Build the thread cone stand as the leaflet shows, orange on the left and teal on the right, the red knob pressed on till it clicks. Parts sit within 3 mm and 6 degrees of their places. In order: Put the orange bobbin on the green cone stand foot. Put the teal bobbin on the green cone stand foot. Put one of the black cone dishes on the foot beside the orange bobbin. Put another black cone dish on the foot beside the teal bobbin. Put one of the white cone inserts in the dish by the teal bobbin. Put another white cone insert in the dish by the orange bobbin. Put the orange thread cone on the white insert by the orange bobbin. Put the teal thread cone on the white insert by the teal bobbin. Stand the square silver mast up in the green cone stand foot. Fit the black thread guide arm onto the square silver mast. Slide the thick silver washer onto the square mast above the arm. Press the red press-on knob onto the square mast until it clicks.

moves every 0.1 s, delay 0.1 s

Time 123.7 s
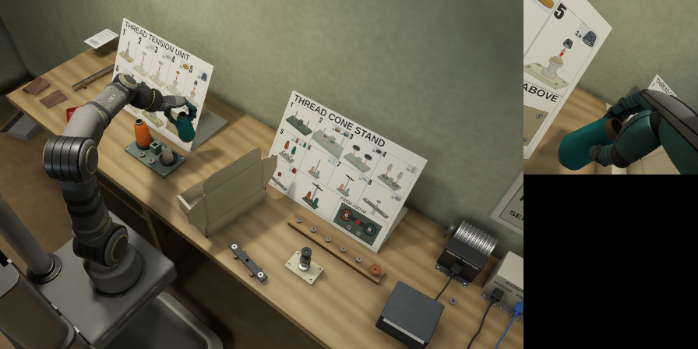C551 R435730488517598507592482535033t513515604i520561605m506561605e400670397

R467507498
R480509499
R491507500
R497504500
hold
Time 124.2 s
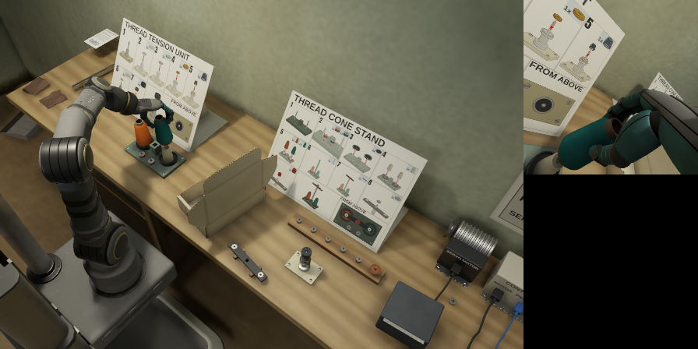C551 R420733487517598507592482535033t513515604i520561605m506561605e399670397

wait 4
R502500500
hold
hold
hold
R501501500499500501500
R501502500
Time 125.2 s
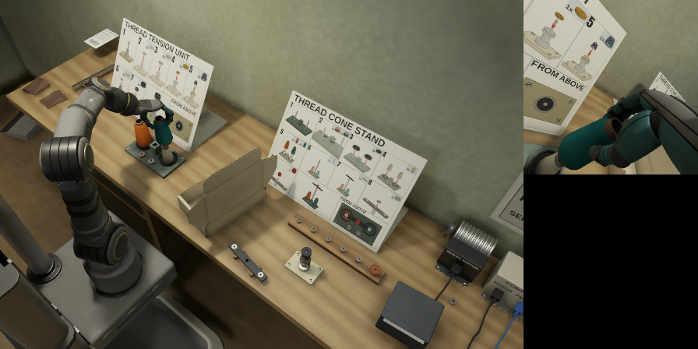C551 R420733487517598506592482535033t513515604i520561605m506561605e399671397

R500503500498500502500
R500504499
R500505499
R501506500
R501506500
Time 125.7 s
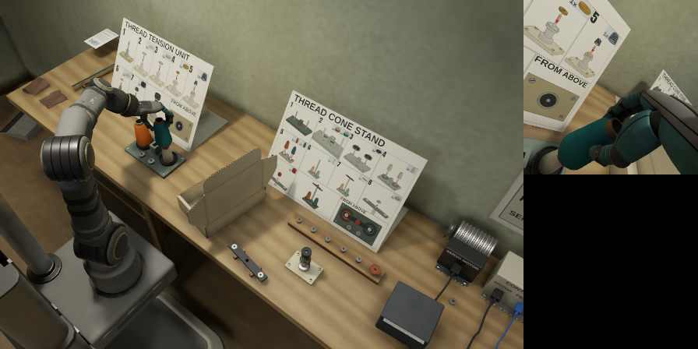C551 R420735487515599504592485535033t513515604i520561605m506561605e399671398

R501507500
R501509499
R501512500500500501500
R501516500
R501519500
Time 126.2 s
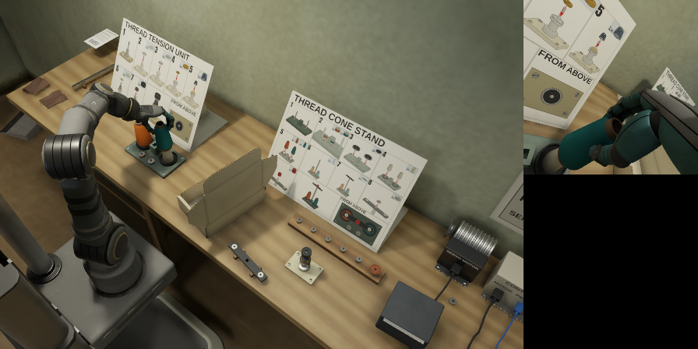C551 R420739487514599504592485536033t513515604i520561605m506561605e399671399

R501521499
R501520500
R501520500
R501518500
R500515500500500500500
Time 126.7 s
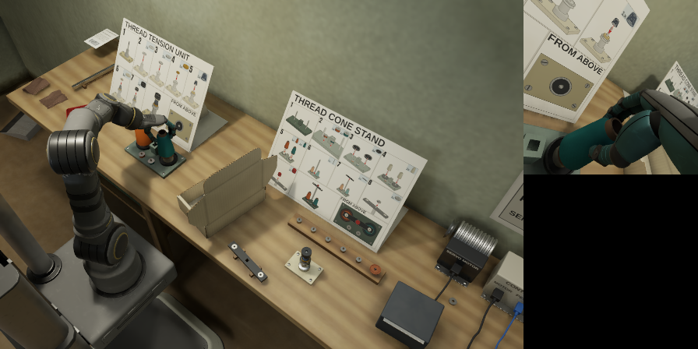C551 R420749487514599504592485535033t513515604i520561605m506561605e400672403

R500513499
R500510499
R501507500
R501504500
hold
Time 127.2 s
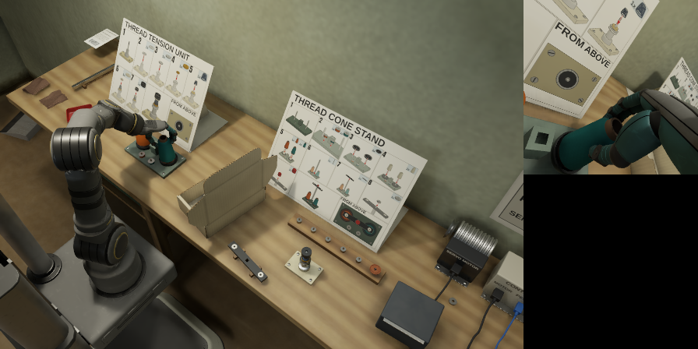C551 R420754487514599504592485535033t513515604i520561605m506561605e401672405

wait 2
R501500500t502513498i500494499m499494498
R501499500t501504500i500498500m500498500
Rt500499500i500501500m500501500
R501499500t500499500
R501494500t500499500i500502500m500502500
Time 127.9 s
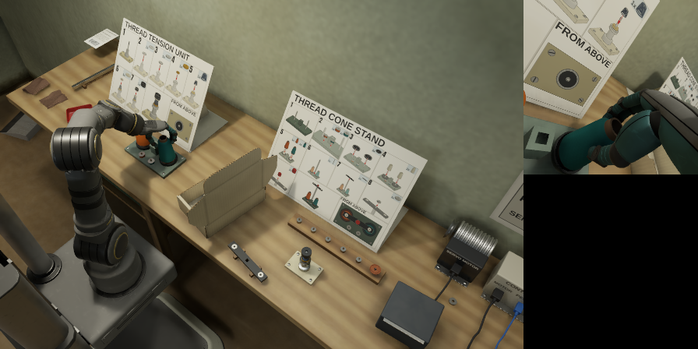C551 R420754487514599504592485535036t513513605i520562605m506562605e401672406

R501488500t500498500i500502500m500503500
R504479499500501500500t500495500i500506500m500507500
R508473497500502500500t499504500i500497500m500496500
R517471494500505501500t499506500i500495500
R527472490500508501500i500495500m500494500
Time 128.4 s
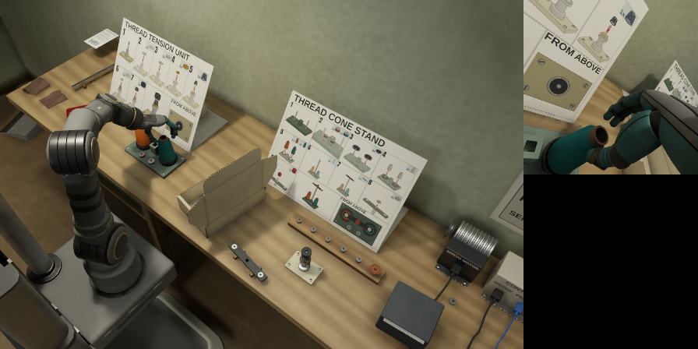C551 R421746486514599504593485534039t513512605i520564605m506564606e400671403

R541477485500512502500t500501500i500499500m500499500
R550482482501515502500t500505499i500497500m500497499
R554487480501517502500t500502500i500499500m500499500
R551489481501516502500t500504499i500498499m500498499
R543492484500513501500t500501500i499500500m500501500
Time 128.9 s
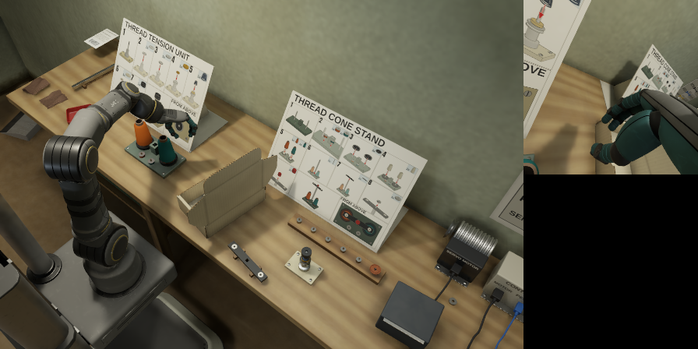C551 R440738480512599502598488515028t513519604i520560605m506559605e401671398

R533494488500510501500i500501500
R519497493i500501500
R509498497500503500500
hold
hold
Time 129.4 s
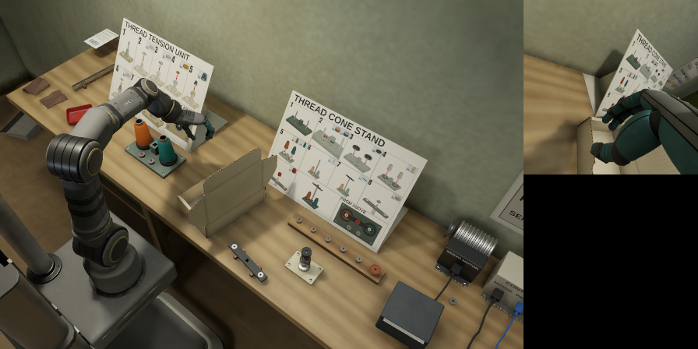C551 R451736476511599501599489503028t513519604i520560605m506560605e402671398

hold
B500501500
B500505500
B500510500
B500515500
B500520500
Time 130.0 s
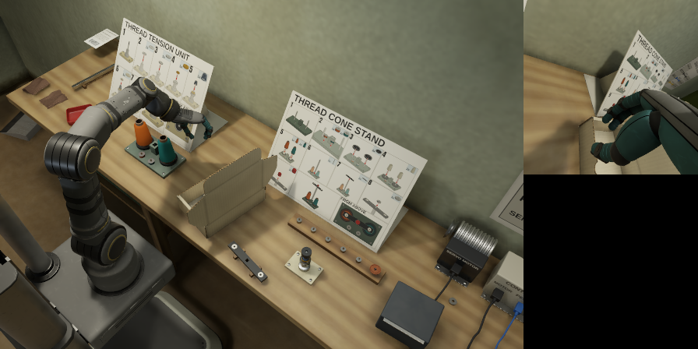C551 R449735477511599501599489503028t513519604i520560605m506560605e401671399

B500526500
B500531500
B500536500
B500540500
B500545499
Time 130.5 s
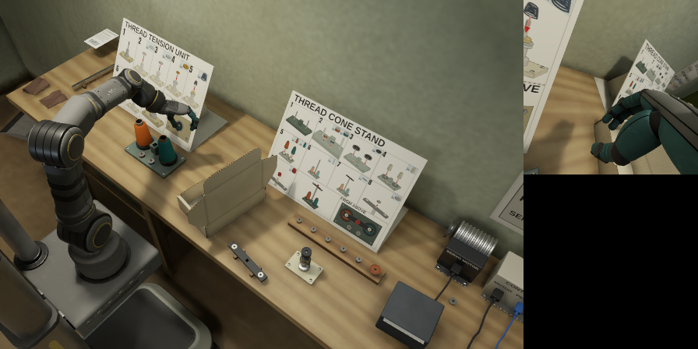C551 R437735487511599501599489503028t513519604i520560605m506560605e390671408

B500550499
B500554500
R500500500 B500557500
B500561500
B500565500
